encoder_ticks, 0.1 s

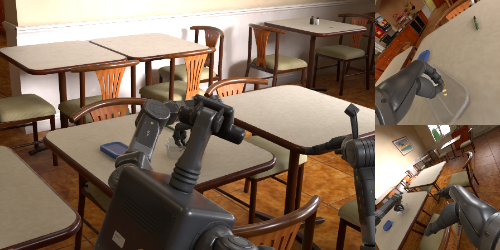R joints 96 34 -19 110 -97 83 -97, 550 -84 1022, -10 91 -40, 100 9 -5, 96, tips 15 -12 123, 21 106 124, 4 106 125, -13 107 122, -28 104 102. L joints -40 133 46 50 78 -101 112, 594 619 777, -6 12 -99, 48 -86 -14, 3, tips 16 -36 124, 22 -48 123, 6 -60 127, -10 -43 56, -22 -42 51. Torso joints 53. Camera -527 -943 1559, 55 76 -34, 81 -58 2
3138,2433,1837,3295,949,2993,944,96,15,-12,123,21,106,124,4,106,125,-13,107,122,-28,104,102,1591,3563,2568,2621,2935,894,3327,3,16,-36,124,22,-48,123,6,-60,127,-10,-43,56,-22,-42,51,53

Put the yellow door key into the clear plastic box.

3138,2433,1838,3295,949,2993,944,96,15,-12,123,21,106,124,4,106,125,-13,107,122,-28,104,102,1574,3556,2567,2635,2937,910,3348,0,16,-49,119,22,-48,123,6,-49,122,-10,-42,56,-21,-41,51,53
